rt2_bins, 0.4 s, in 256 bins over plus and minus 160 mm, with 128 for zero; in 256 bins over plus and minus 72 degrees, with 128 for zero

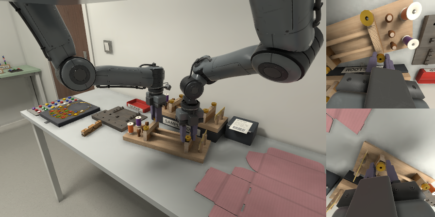R 393 -54 91, 0 0 -100, -78 63 0, 33. L 449 151 91, 0 0 -100, 25 97 0, 23. Base. Camera -168 -340 503, 73 53 -42, 59 -81 1

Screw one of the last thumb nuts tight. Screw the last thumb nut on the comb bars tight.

0 128 128 128 128 128 128 255 128 128 128 128 128 128 255 128 128 128
